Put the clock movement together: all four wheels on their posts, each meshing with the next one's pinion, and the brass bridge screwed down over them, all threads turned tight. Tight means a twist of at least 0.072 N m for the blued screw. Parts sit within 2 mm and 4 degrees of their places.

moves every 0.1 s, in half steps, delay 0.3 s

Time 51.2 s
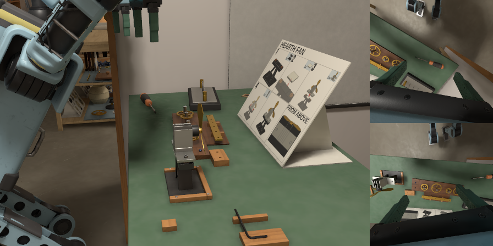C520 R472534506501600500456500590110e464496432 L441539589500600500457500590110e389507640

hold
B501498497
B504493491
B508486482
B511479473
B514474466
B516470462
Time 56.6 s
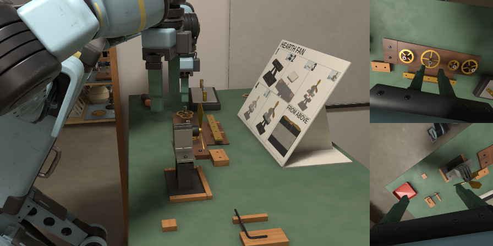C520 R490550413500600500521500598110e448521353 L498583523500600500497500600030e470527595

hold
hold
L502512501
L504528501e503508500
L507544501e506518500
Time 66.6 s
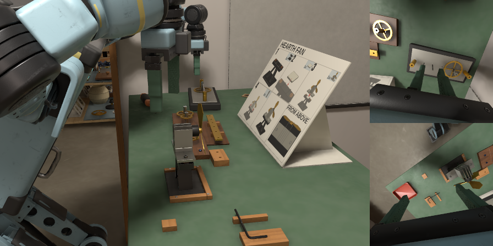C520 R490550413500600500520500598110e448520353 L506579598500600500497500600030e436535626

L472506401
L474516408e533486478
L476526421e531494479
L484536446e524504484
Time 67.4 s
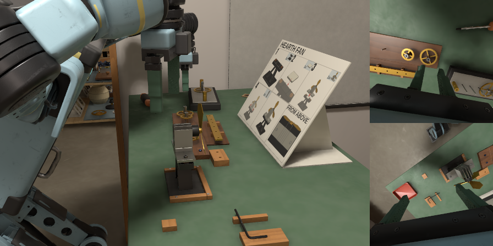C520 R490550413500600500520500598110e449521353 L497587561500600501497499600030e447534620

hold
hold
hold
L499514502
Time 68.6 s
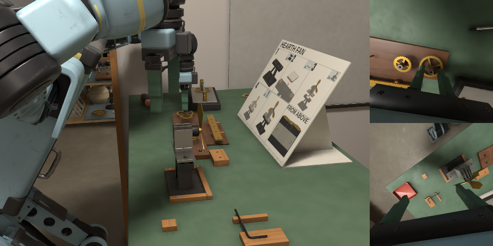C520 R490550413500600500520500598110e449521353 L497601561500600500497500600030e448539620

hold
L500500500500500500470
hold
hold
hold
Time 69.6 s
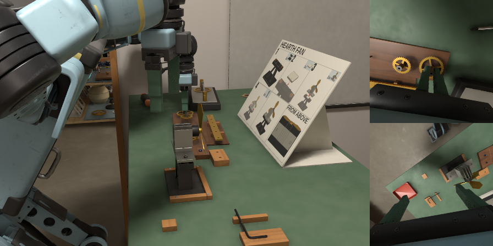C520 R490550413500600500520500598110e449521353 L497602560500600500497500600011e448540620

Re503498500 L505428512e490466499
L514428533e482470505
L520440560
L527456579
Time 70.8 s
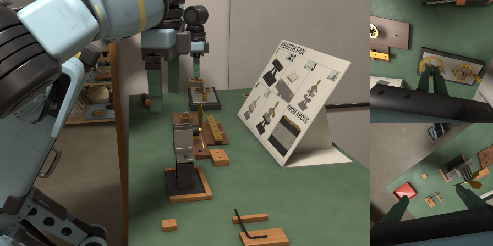C520 R490550413500600500520500598110e449521353 L509580599500600499498501600011e437536626

L518512553e504504498
L511518530e503506500
L505520510e503506500
L502512501
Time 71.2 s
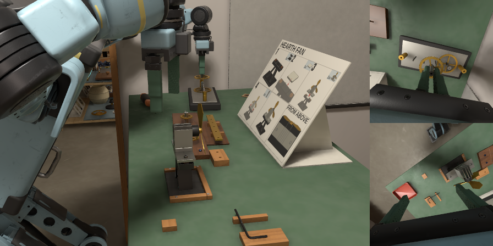C520 R490550413500600500520500598110e449521353 L513582614499600500498500600011e438537626

hold
hold
hold
L498500499
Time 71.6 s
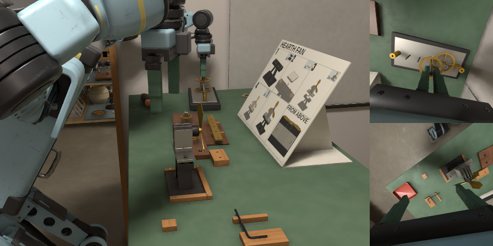C520 R490550413500600500520500598110e449521353 L514585616500600500498500600011e438538626

L498504499
L498506499
L498506499
L500506500
L500506500
L500508500
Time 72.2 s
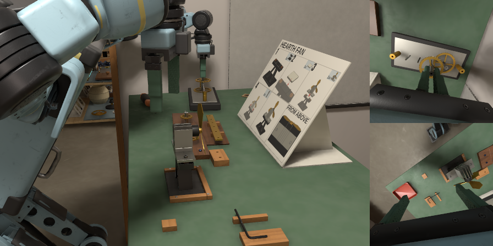C520 R490550413500600500520500598110e449521353 L514585616500600500498500600011e438538626

L500510500
L500510500
L500510500
L498510499
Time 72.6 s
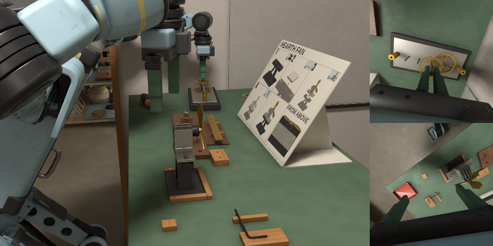C520 R490550413500600500520500598110e449521353 L514587616500600500498500600011e438538626

L498512499
L500512500
L500510500
L500510500
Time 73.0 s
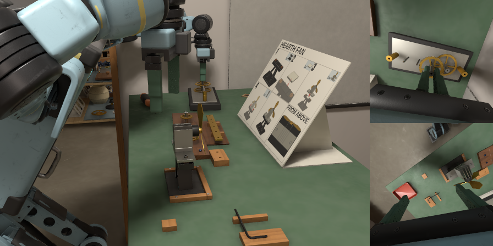C520 R490550413500600500520500598110e449521353 L514589616500600500498500600011e437540626

L498512499
L498512499
L498510499
L498510499
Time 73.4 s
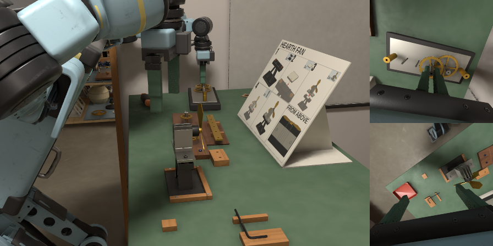C520 R490550413500600500520500598110e449521353 L514592616500600500498500600011e437541626

L498510499
L498512499
L498510499
L498508499
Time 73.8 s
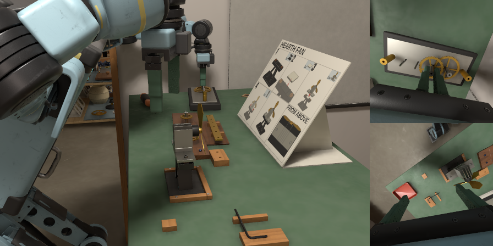C520 R490550413500600500520500598110e449521353 L514594616500600500498500600011e437541626

L498506499
L498506499
hold
hold
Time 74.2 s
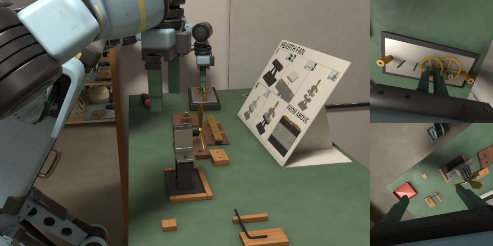C520 R490550413500600500520500598110e449521353 L514596616500600500498500600011e437542627

L500500500
hold
hold
hold
L500500500500500500511
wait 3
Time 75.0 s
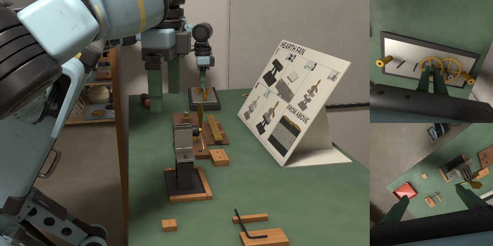C520 R490550413500600500520500598110e449521353 L514597616500600500498500600011e438542626

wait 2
L500484500500500500508
L498466499
L500444494
L499432486
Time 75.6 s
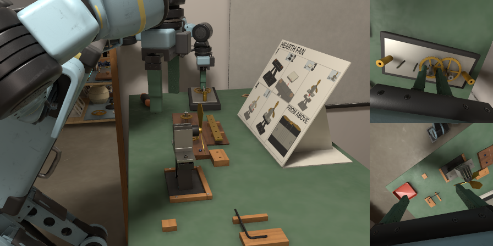C520 R490550413500600500520500598110e449521353 L514597616500600500498500600022e438542626

L495438454
L488460420e511476491
L485478402
L485490399
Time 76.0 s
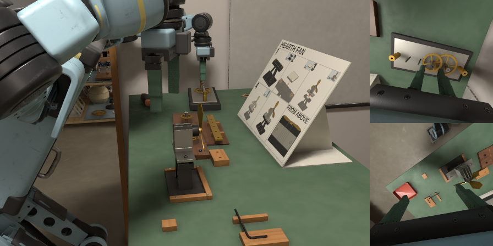C520 R490550413500600500520500598110e449521353 L513584613500600500497500600030e438538626

L486498397
L486500397497500500500
L485500396e535486475
L485500396e539484470
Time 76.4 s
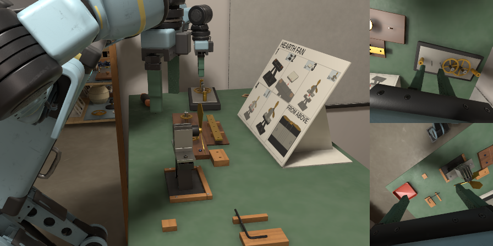C520 R489550413500600500520500598110e449521353 L511579594500600501498499600030e441535624

L486500397e543486466
L486502397e544486462
L486500397e545486457
L485500399e549488450
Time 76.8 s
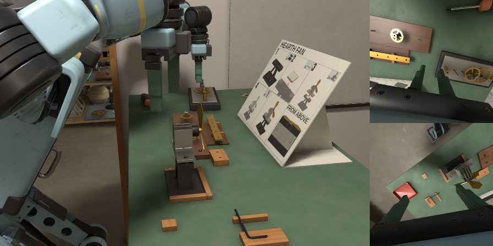C520 R490550413500600500520500598110e449521353 L508579569500600501498499600030e451532617

L486498397e547482446
L485500396
L485500396499500502500
L486500397
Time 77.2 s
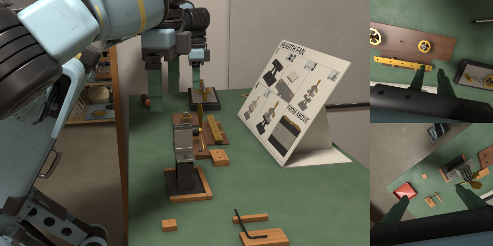C520 R490550413500600500520500598110e449521353 L506579546500600501498499600030e462529606

L486502397e542486425
L486506400e537490424
L487518409e532498430
L488532420e528506434
